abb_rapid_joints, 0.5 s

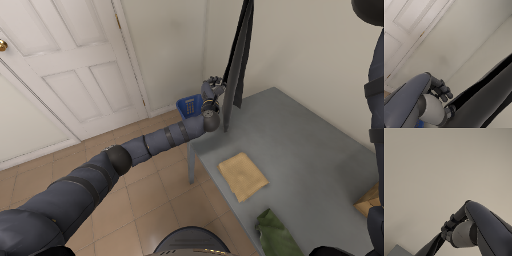R joints 128 2 -114 58 54 -105 89, 680 -160 548, 37 -54 -75, 43 -62 66, 0, tips 14 40 125, 20 50 126, 4 49 126, -13 47 122, -28 49 109. L joints 53 3 -70 82 -34 -61 160, 674 -123 244, 71 -70 -11, -71 -70 -13, 13, tips 15 -35 123, 21 -63 125, 4 -63 125, -13 -60 122, -27 -62 109. Torso joints 695. Base. Head 0 50. Camera 127 0 602, 64 0 -77, 0 -100 0
T_ROB_R: MoveAbsJ [127.8,2.4,-114.3,57.9,54.3,-104.7,89.2], vmax, fine, tool0;
T_ROB_R: g_MoveTo 0.0;
T_ROB_R: Set_thumb [14.2,40.4,124.9];
T_ROB_R: Set_index [20.2,50.2,125.5];
T_ROB_R: Set_middle [4.3,49.0,125.8];
T_ROB_R: Set_ring [-12.8,47.0,121.9];
T_ROB_R: Set_little [-27.6,48.9,109.4];
T_ROB_L: MoveAbsJ [52.8,3.3,-69.9,82.3,-34.1,-61.3,160.0], vmax, fine, tool0;
T_ROB_L: g_MoveTo 13.2;
T_ROB_L: Set_thumb [15.4,-35.0,123.3];
T_ROB_L: Set_index [21.0,-62.9,124.8];
T_ROB_L: Set_middle [4.0,-63.4,124.9];
T_ROB_L: Set_ring [-12.8,-60.4,121.7];
T_ROB_L: Set_little [-27.4,-62.4,109.4];
Set_torso [695.3];
Set_base [0.0,0.0,0.0];
Set_head [0.1,50.0];

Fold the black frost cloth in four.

T_ROB_R: g_MoveTo 0.2;
T_ROB_R: Set_thumb [17.0,59.3,117.5];
T_ROB_R: Set_index [19.6,39.0,121.0];
T_ROB_R: Set_middle [4.7,43.8,123.0];
T_ROB_R: Set_ring [-12.8,46.9,121.9];
T_ROB_R: Set_little [-27.5,49.6,109.3];
T_ROB_L: MoveAbsJ [52.7,3.3,-69.9,82.4,-34.1,-61.4,160.0], vmax, fine, tool0;
T_ROB_L: g_MoveTo 10.4;
T_ROB_L: Set_thumb [15.3,-36.5,122.6];
T_ROB_L: Set_index [21.0,-61.9,124.8];
T_ROB_L: Set_middle [4.0,-61.4,124.8];
T_ROB_L: Set_ring [-12.8,-58.2,121.7];
T_ROB_L: Set_little [-27.5,-60.1,109.4];
Set_base [0.1,0.0,0.0];
